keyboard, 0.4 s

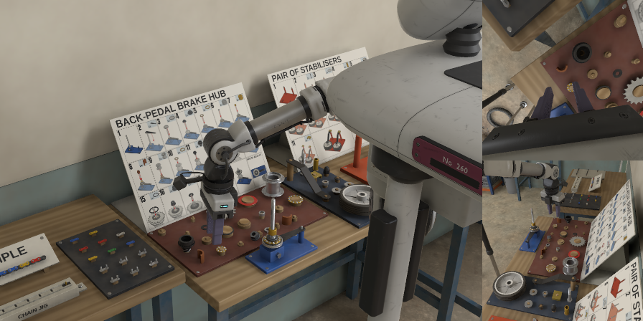R -58 874 1291, -8 100 -2, -31 0 95, 38. Camera 948, 0 47 88, 100 -1 0

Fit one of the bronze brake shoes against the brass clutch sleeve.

> a23 f18 s2 i1 q2 l3
